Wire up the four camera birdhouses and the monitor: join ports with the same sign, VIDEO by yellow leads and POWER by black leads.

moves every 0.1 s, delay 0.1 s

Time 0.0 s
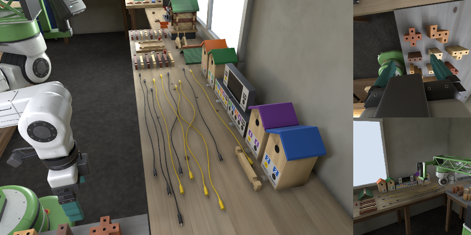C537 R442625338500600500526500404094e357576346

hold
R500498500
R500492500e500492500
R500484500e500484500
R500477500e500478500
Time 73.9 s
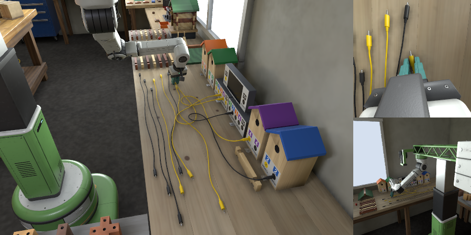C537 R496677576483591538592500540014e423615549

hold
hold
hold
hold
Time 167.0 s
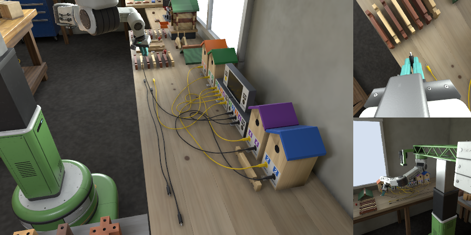C537 R456640602512591540596500472011e373570548

R552482496500519500500e528492522
R556492496500519499500e532498522
R557497496500520499500e535502521
R557499495500520499500e537502520
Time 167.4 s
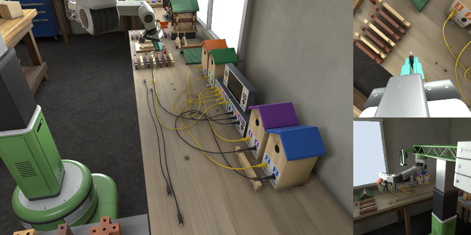C537 R479635600523591535584500446011e387568557

R557500495500519500500
R556502495501519500500
R555508495501520500500
R551518495500520499500e540514510
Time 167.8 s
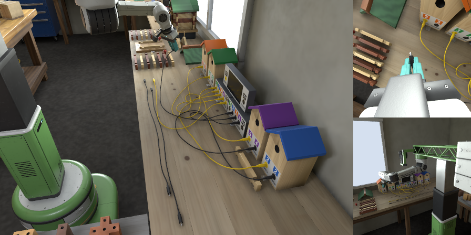C537 R503636598532591527565500424011e404571565

R546528497500519499500
R538538498500519499500
R530546498500519500500
R524550498501519500500e525532494
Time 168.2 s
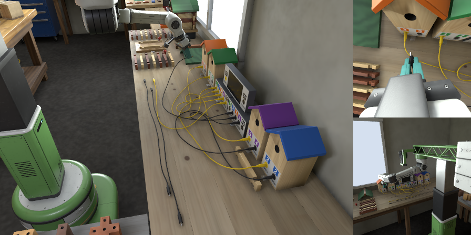C537 R520651597539591517541499409011e419582566

R521549499501519499500e526531493
R522539501500515499500
R522527502500509500500
R515513501
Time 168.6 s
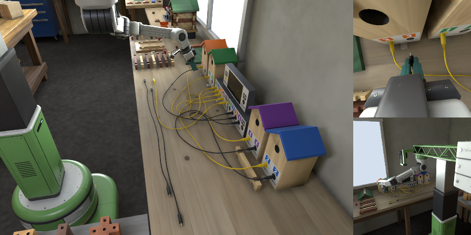C537 R529668597542591508520499402011e431592563

R505504501501501500500
hold
hold
hold
R507500501500500499500
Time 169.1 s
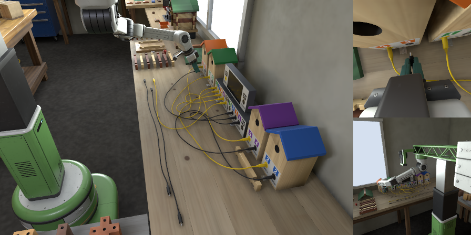C537 R531669597542590508519500402011e432593563

R514500502
R515500502
R512499502
R510499502
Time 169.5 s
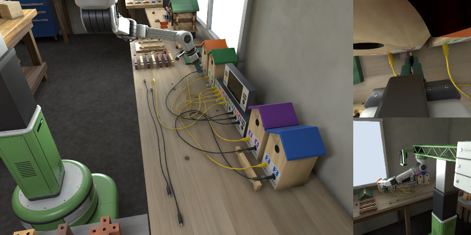C537 R536669598542590508519500402011e438594562

R510499502
R511499503
R514499503
R512499503
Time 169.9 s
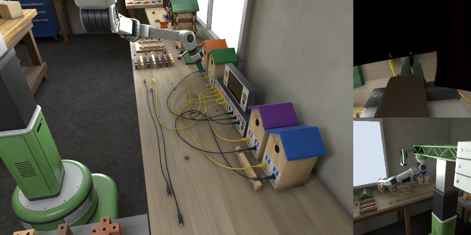C537 R538669599541591507519499402011e442593562

R509499502
R503499501
R497499500e489500501
R496499500e491499501
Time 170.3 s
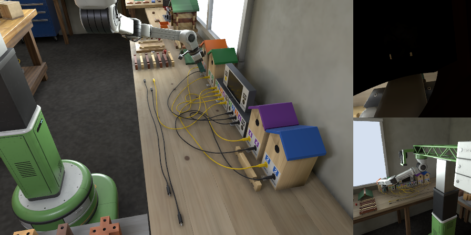C537 R538669599541591508519500402010e441593562

hold
hold
hold
R497499499500500500510
hold
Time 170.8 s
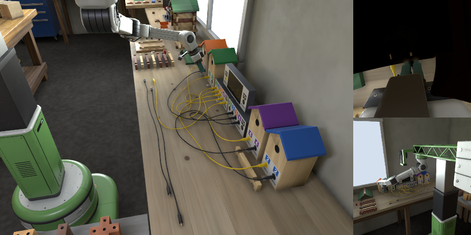C537 R538669599543590509519500402010e440593562

hold
hold
hold
hold
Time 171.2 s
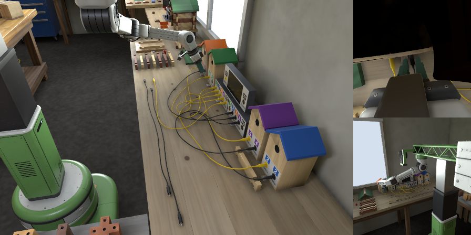C537 R537669599543590509520500402020e439593562

R494494499500499500500
R484484497500496500500
R476478496500491500500
R473480495499485500500
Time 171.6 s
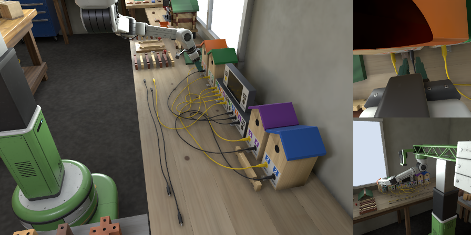C537 R532664598542590512526500403020e432590564

R473484496499482500500e472483505
R472488495499481501500
R471490495500480501500
R470493494500480500500
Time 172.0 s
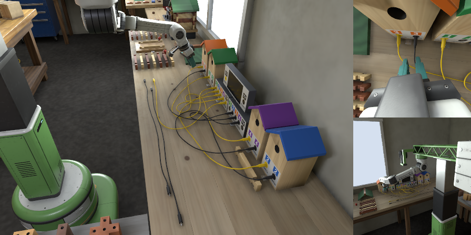C537 R520658596537590522551500414020e420584565

R470495494500481500500
R470498494499481500500e479497497
R469499493499480500500e480496497
R469500493499480501500e482499496
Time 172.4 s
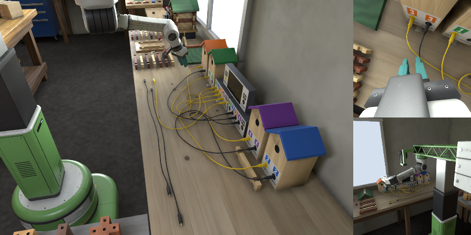C537 R507657593530590531573499432020e410582564

R469500493500481501500
R469500493500481500500
R469500493500480500500
R469500493499480500500
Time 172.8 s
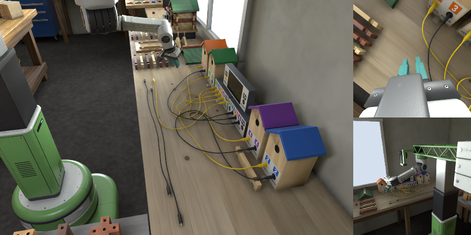C537 R494657590520590538589499455020e402584561

R469500492499481501500e484503493
R469501492500481501500e485503493
R469503492500481501500e485505492
R469505492500480500500e485509490
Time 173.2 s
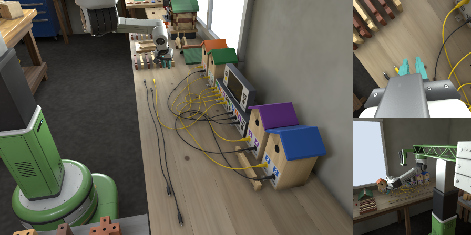C537 R481657587508590542598500482020e395586557

R469507492500480500500e486509490
R470510492499481500500
R472512492499482500500
R475515493500485501500
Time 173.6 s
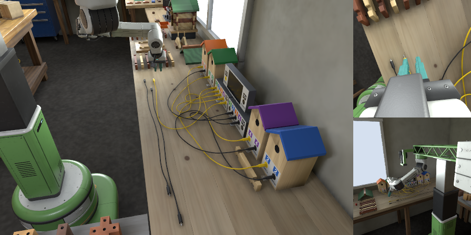C537 R468661583497591542600499510020e389591552

R482513495500490501500
R491507497
R497501499500499500500
hold
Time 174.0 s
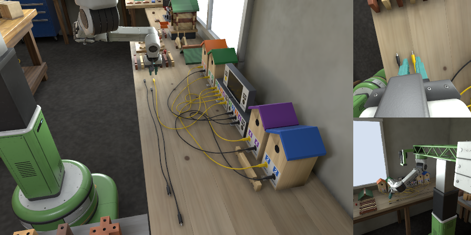C537 R463665582492591542598500519020e387594550

hold
hold
R501511501500500500496
R501521501
R501524501
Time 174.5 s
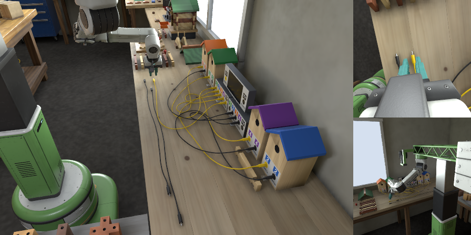C537 R464669582492591541598500519020e388596549

R501522501e505508498
R500518500
R500513500
R500507500
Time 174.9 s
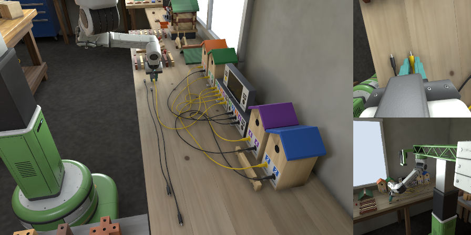C537 R464677583492591541598500519016e389599548

hold
R501501500500500500483
hold
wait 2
R500501500
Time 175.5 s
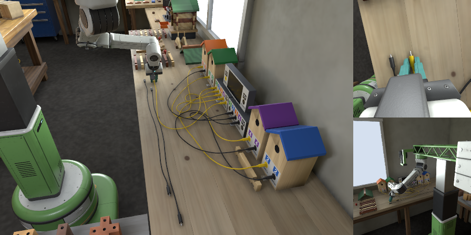C537 R464677583492591541598500519011e390600548

hold
hold
hold
R502484498500504500500
R506467496500509500500
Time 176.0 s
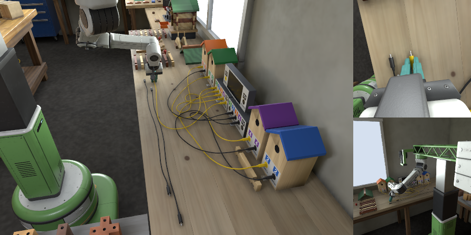C537 R464675582493591542599500517010e389599548

R511458493500514500500e494473511
R516459489500517500500e498472512
R524464484500519500500e504476513
R529470480500520500500
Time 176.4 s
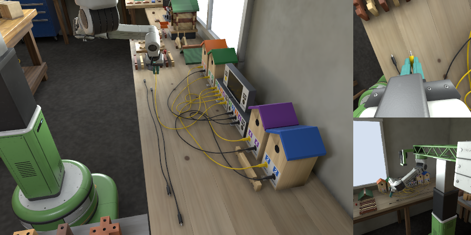C537 R471659578503591542600500494010e388588553

R534479476500520500500
R537486473500519500500
R539491472500519500500
R539493472500520500500e529497513
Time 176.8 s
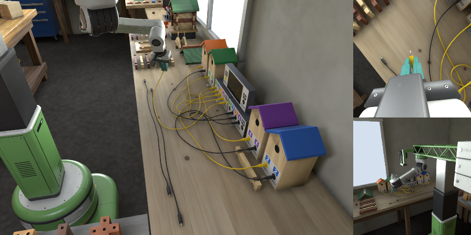C537 R486652567514591540594500466010e397585559

R538494471499520500500e530495513
R538494471499519500500e531496512
R539494472500519499500e533497510
R539494471500520499500
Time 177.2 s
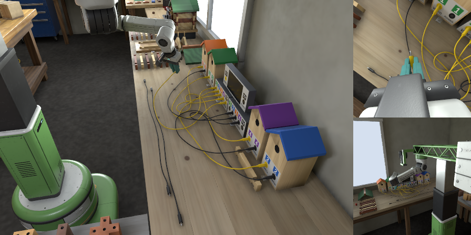C537 R503649555525591534580500441010e411583564

R538494471500520500500
R538493471500520500500
R538493471500519499500
R538494471500519499500e538495503
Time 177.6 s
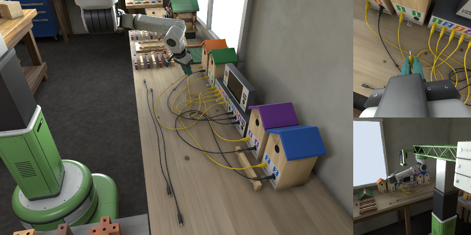C537 R519647543534591525560500420011e426582566

R539495471500520500500e540493502
R540496473500520500500e539495500
R541498476500519500500e537497498
R541501480500518499500e536498496
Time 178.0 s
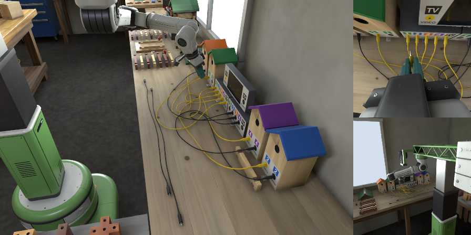C537 R536645532539591515535500406011e443580566

R539502488500515499500
R534502495500510500500
R520501499500505500500
R507500499
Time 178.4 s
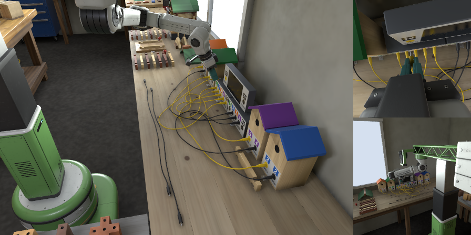C537 R549646528541591508520500402011e454580564

hold
hold
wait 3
R499500501
hold
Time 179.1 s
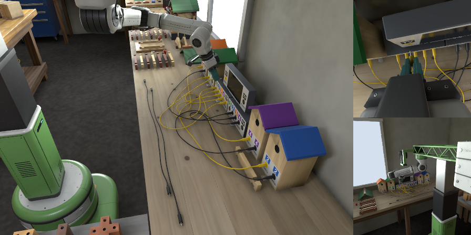C537 R549646528542591508520500402011e454580564

hold
hold
R507500500
R513501501
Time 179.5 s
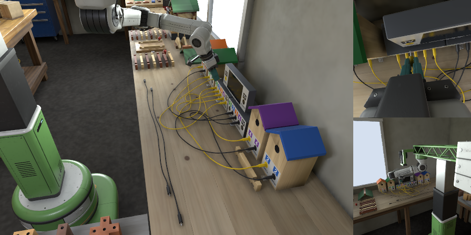C537 R550646529542591508520500402011e455580564

R514501502
R511500502
R511499502
R513499503
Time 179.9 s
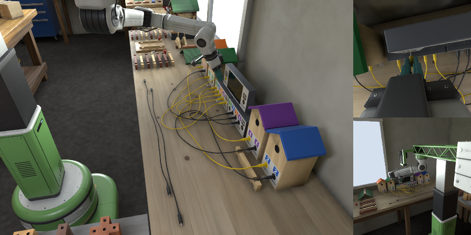C537 R555647529541591508520500402010e459581563

R515499503e511497497
R515499503
R513499503
R510499503
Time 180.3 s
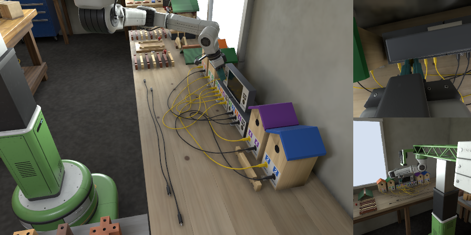C537 R557647530539592508520500402011e462580562

R504499501
R499499500
R498499500
R498499500500501498500
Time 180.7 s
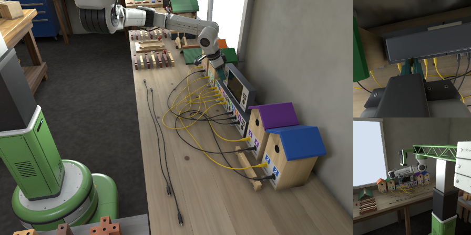C537 R557647530541591508520500402010e460580562

hold
hold
R499499499500500500510
hold
hold
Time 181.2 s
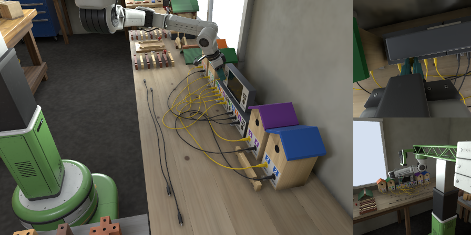C537 R557647530542590508519500402010e460581563

hold
R497498499
R486493492500502500500
R474488482500504500500e486492506
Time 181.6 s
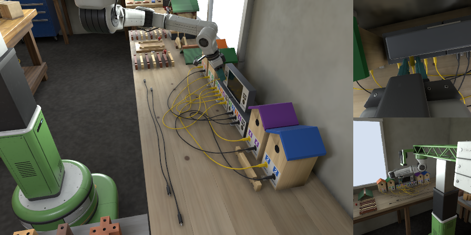C537 R556646529542590508519500402020e458580563

R469489468500508500500e487494505
R472494456500512500500e495497502
R478500448500514500500e506502498
R483503445500515500500e515503495
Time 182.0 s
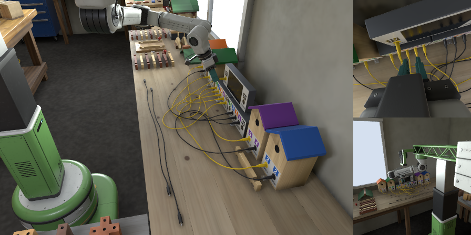C537 R544643514543590502505500400020e456579564

R485505444500515501500
R486505444500514501500
R486505444500514500500
R486505444500515500500
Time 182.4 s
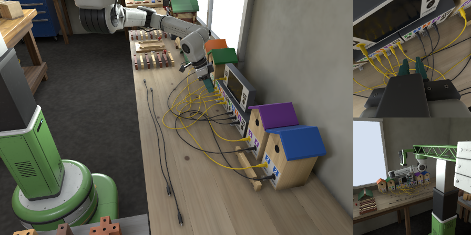C537 R538645491542590493484500401020e465582560

R485505444500515500500e531508483
R486505444500514500500e534508480
R485505444500514500500e535510476
R486505444500514500500e535512473
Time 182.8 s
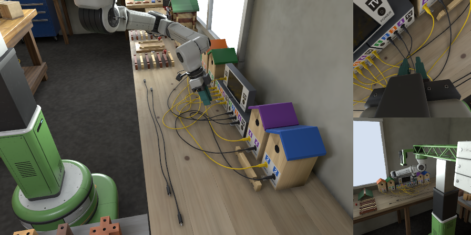C537 R532647468540590485464500407020e479586551

R486504444499515500500e534511470
R485504445499515500500e533511466
R485505445500514500500e533511464
R485505444500514500500e533510460
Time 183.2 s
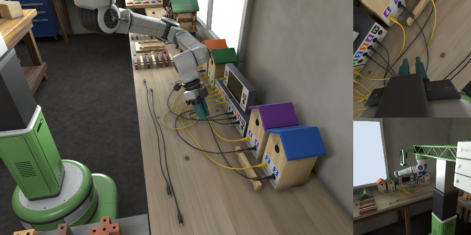C537 R526649444536590477445500417020e494591538

R485505444500514500500e531509457
R485504445500515500500e528508456
R485505445500515500500e525508454
R485505445500514500500e523507453
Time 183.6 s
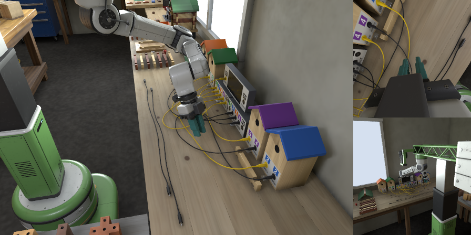C537 R520651421530591470429500430020e506595519

R485504445500514500500e520506451
R485504445499515500500e517504451
R485505445499515500500e514503451
R485505445500514500500e511502449
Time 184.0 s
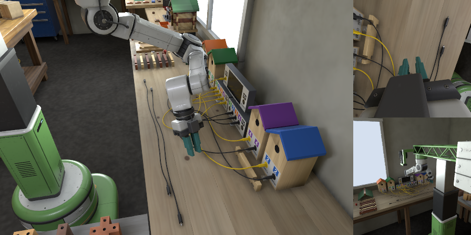C537 R514653397523591464415500447020e514596497

R484505445500514500500e508502449
R484506446499514500500e504501450
R485511447499514500500e501502451
R486515449500514500500
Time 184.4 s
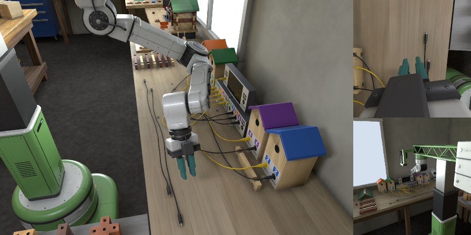C537 R507656374515591460406500465020e516597476

R488519456500512500500
R490520466499509500500
R495514482499505500500
R499505494
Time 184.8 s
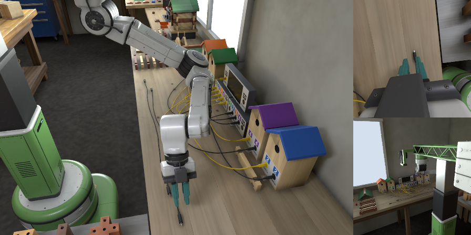C537 R502664357508591459402500480020e513600462

hold
hold
hold
R499510502500500500496
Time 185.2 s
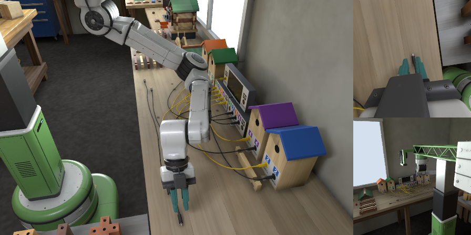C537 R502665357508590458402500481020e513600462

R498521502
R498525502e494510500
R500522501e495507499
R500518501
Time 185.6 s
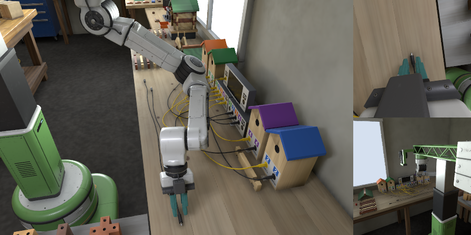C537 R502674357508591458402500481016e511604462

R500514501
R500507500
R500502500
hold
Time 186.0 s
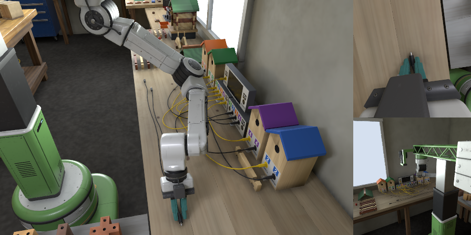C537 R502677358508591458402500481016e510606462

R500500500500500500483
hold
hold
hold
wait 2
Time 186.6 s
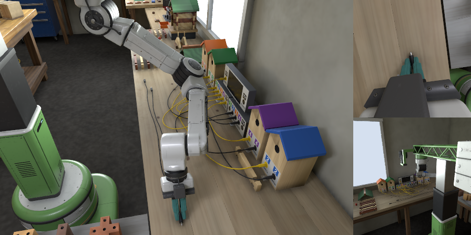C537 R502677358508591458402500481011e510606462

hold
hold
R501483503500497500500
R502465507500493500500
R506454516500489500500e513482515
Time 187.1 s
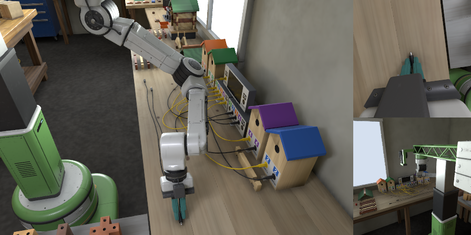C537 R502673358509590458402500478011e511604464

R509455526500485500500e513482522
R513464539500483500500e510487533
R515477548500483500500e505494542
R516490554501483500500e499501548
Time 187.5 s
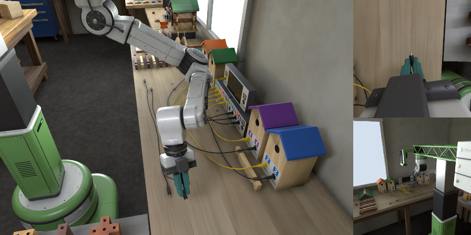C537 R506656371518590461409500458011e515598477

R517497556501483500500e495502550
R517500557500483500500e492501551
R517501557500483500500
R516501556501483500500
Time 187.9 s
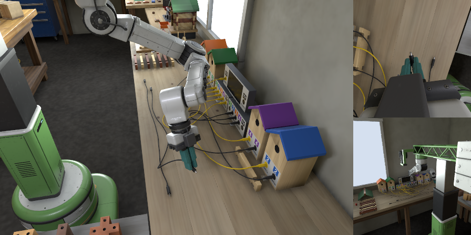C537 R513655395527590466422500437011e512599499

R516500556501484500500
R517500556500484500500e481497548
R517500557500483501500e479495547
R516500556500483501500e476495544
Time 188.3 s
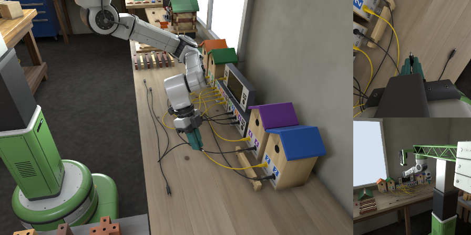C537 R520655418534590474440500420011e504599519

R516500556501483500500e474495542
R516500557501483500500e472494540
R516500557500483500500e470494538
R516500556500484500500e469493535
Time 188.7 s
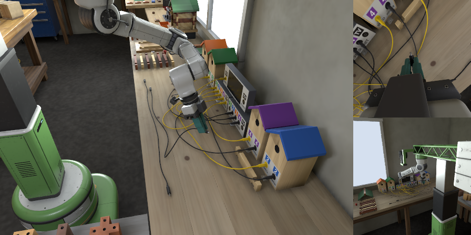C537 R527655442539590483462500408011e492596536

R516500556500484500500e469492532
R516500557500483500500e469492529
R516501557501483500500e470494525
R517505555501483500500e472496520
